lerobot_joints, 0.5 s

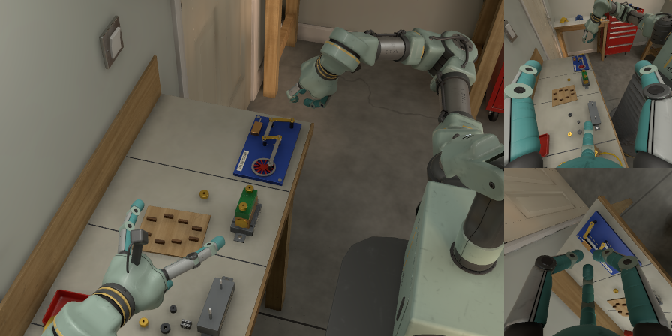R joints 76 88 -55 128 -150 124 69, 389 -502 173, 38 -31 -87, -13 92 -38, 17, tips 0 -17 147, 15 8 147, -14 8 146. L joints 70 30 -22 92 -97 112 -131, 474 92 341, -16 -93 -34, -91 0 42, 142, tips 0 82 147, 71 -41 147, -71 -41 147. Torso joints 343. Camera 202 615 1158, 18 -65 -74, -96 -27 1
{"right_j1.pos": 75.9, "right_j2.pos": 88.5, "right_j3.pos": -55.1, "right_j4.pos": 128.0, "right_j5.pos": -149.5, "right_j6.pos": 123.8, "right_j7.pos": 69.5, "right_grip.pos": 12, "right_thumb_x.pos": 0.0, "right_thumb_y.pos": -16.8, "right_thumb_z.pos": 146.8, "right_index_x.pos": 14.5, "right_index_y.pos": 8.2, "right_index_z.pos": 146.8, "right_middle_x.pos": -14.2, "right_middle_y.pos": 8.1, "right_middle_z.pos": 146.3, "left_j1.pos": 70.1, "left_j2.pos": 30.4, "left_j3.pos": -22.1, "left_j4.pos": 91.8, "left_j5.pos": -96.9, "left_j6.pos": 112.2, "left_j7.pos": -131.3, "left_grip.pos": 100, "left_thumb_x.pos": 0.0, "left_thumb_y.pos": 82.0, "left_thumb_z.pos": 146.6, "left_index_x.pos": 71.1, "left_index_y.pos": -41.0, "left_index_z.pos": 146.5, "left_middle_x.pos": -71.1, "left_middle_y.pos": -41.0, "left_middle_z.pos": 146.5, "t1.pos": 343.1}

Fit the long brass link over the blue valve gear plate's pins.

{"done": true}
